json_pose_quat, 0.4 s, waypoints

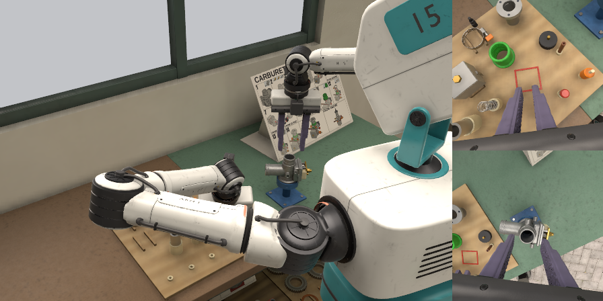R 542 -24 188, 0 0 -100, -38 -92 0, 50. L 439 221 60, 40 -12 -91, -29 -96 0, 18. Base. Camera -437 557 914, 78 -30 -55, -36 -93 1
{"right": {"position": [0.542, -0.024, 0.188], "rotation": [0.001, 0.981, -0.196, -0.001], "gripper": 0.050}, "left": {"position": [0.439, 0.221, 0.060], "rotation": [0.031, 0.967, -0.143, 0.210], "gripper": 0.018}, "base": [0.000, 0.000, 0.000]}

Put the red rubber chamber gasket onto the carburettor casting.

{"right": {"position": [0.545, -0.024, 0.142], "rotation": [-0.002, 0.980, -0.201, 0.003]}, "left": {"position": [0.458, 0.213, 0.024], "rotation": [0.031, 0.966, -0.139, 0.216]}}
